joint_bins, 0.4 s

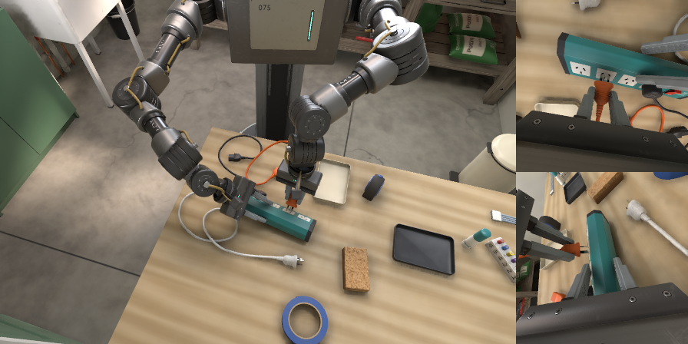R joints 76 26 -80 74 -49 18 -99, 638 -47 854, 9 78 -62, 86 -37 -34, 42. L joints 107 0 -120 78 -60 17 -34, 600 36 868, 12 -5 -99, -40 -92 -1, 26. Torso joints 646. Base. Camera 1014 -47 1667, -53 -3 -85, -4 100 -1

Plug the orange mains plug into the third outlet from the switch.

128 128 128 128 128 128 128 76 127 127 127 124 129 129 126 0 128 128 128 128
